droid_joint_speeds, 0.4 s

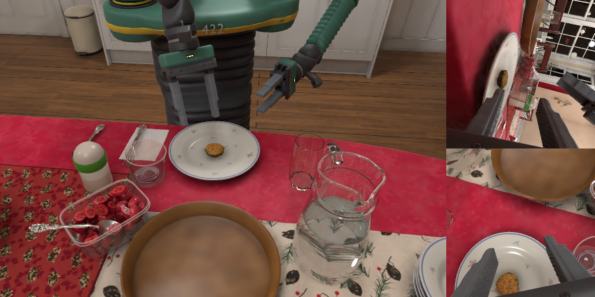R joints 6 26 26 135 66 -12 112, 456 -71 176, 41 12 -90, 26 -97 0, 64. L joints 106 96 20 132 35 29 -98, 290 126 88, 63 -76 -17, 11 -13 99, 45. Torso joints 679. Camera 1094 -135 616, -75 14 -64, 18 98 0

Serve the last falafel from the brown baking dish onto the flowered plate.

done
